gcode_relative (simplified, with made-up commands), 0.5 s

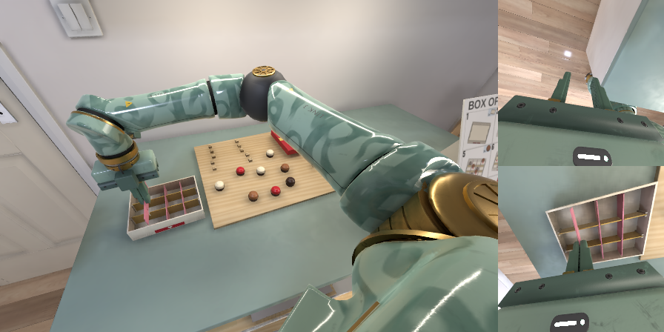R 582 -102 865, 0 0 -100, -42 -91 0, 0. L 551 201 899, 0 -1 -100, -45 -89 1, 38. Base. Head -46 42. Camera 188 -61 1240, 51 -54 -67, -72 -69 0

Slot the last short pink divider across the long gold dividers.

T1 G91 G1 X1.1 Y0.2 Z-2.5 A-0.2 B0.3 C0.0 S0.5
